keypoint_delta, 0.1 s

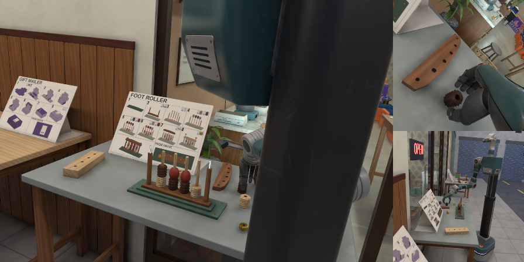R 213 466 977, 0 100 1, 15 -1 99, 43, tips 15 17 125, 21 76 126, 4 76 125, -13 76 122, -28 79 109. Base. Camera 504, 3 28 96, 100 -9 0

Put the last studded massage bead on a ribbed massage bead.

R500514500502499514498499486t500509500i500494500m500495500r500495500l500491500 B500500500
